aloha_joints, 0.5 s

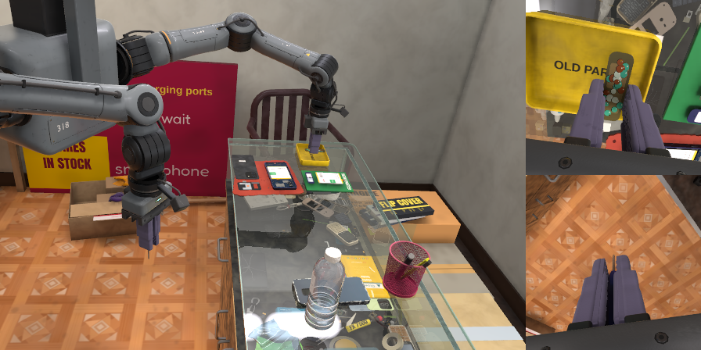R joints 126 38 -120 116 -72 22 -16, 441 -202 1109, 0 -1 -100, 0 -100 1, 9. L joints 113 58 -136 63 -72 22 -56, 506 592 1012, 0 0 -100, 50 -86 0, 21. Torso joints 461. Base. Camera 938 -807 1723, -34 79 -50, 89 44 9
[1.977, 1.007, -2.370, 1.105, -1.262, 0.391, -0.970, 0.22, 2.207, 0.662, -2.102, 2.021, -1.261, 0.392, -0.286, 0.10, 0.461, 0.000, 0.000, 0.000]

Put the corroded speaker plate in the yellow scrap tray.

[1.942, 0.986, -2.363, 1.066, -1.242, 0.399, -0.964, 0.21, 2.208, 0.663, -2.102, 2.021, -1.261, 0.393, -0.287, 0.00, 0.461, 0.000, 0.000, 0.000]
